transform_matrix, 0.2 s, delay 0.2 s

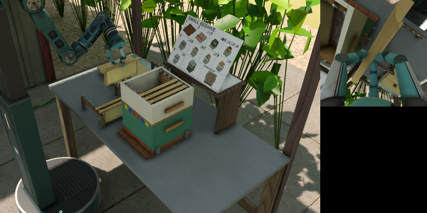R 408 -193 357, -1 -24 -97, 2 97 -24, 18, tips 0 -26 153, 11 6 148, -11 6 149. Base. Camera -522 -1620 1360, 52 61 -61, 77 -64 1
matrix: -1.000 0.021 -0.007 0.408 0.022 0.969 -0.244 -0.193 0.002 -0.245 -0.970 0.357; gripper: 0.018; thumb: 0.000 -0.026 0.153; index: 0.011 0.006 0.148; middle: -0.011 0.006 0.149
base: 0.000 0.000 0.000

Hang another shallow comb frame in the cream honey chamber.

matrix: -1.000 0.017 -0.007 0.429 0.018 0.970 -0.243 -0.264 0.003 -0.243 -0.970 0.422; gripper: 0.003; thumb: 0.000 -0.002 0.142; index: -0.005 -0.002 0.137; middle: 0.006 -0.003 0.137
